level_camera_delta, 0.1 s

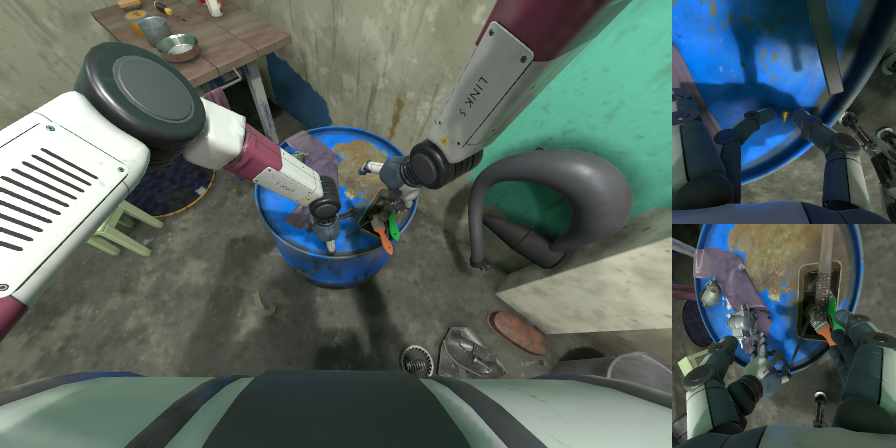R 118 444 342, -15 87 46, 84 36 -41, 109, tips 0 -64 145, 23 63 147, 0 62 147, -23 62 147. L -27 647 285, 1 100 -1, 32 -1 -95, 18, tips 0 19 145, 23 -100 131, 0 -17 147, -23 -102 129. Camera 665, 0 88 47, 100 0 0

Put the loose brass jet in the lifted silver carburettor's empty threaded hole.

R500500500500500500501t500500500i500500500m500500500r500500500 L500500500500500500491t500495500i500497498m500505500r500500500
